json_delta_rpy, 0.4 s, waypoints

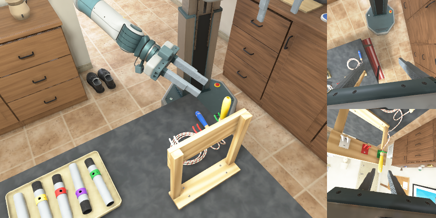R 652 -409 349, 71 60 -37, -65 76 0, 46. L 519 -56 446, 0 0 -100, 0 100 0, 128. Camera 1127 -698 881, -61 22 -76, 36 93 -2

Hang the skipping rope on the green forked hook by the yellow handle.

{"right": {"position": {"x": -15.7, "y": -9.9, "z": 9.3}, "rotation": {"roll": 0.0, "pitch": 0.1, "yaw": 0.2}}, "left": {"position": {"x": 0.2, "y": 0.0, "z": -0.1}, "rotation": {"roll": 0.0, "pitch": -0.1, "yaw": 0.0}}}
